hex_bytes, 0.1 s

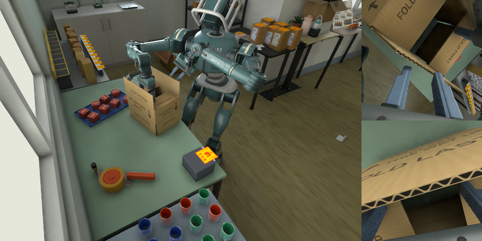R -173 681 974, 1 100 -2, -63 2 78, 104. L -23 590 1028, -56 81 17, -78 -58 22, 30. Base. Camera 880, 1 66 75, 100 -1 0

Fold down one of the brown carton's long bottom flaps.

8008008008008008000D883B7F4844800800800BAE800800800
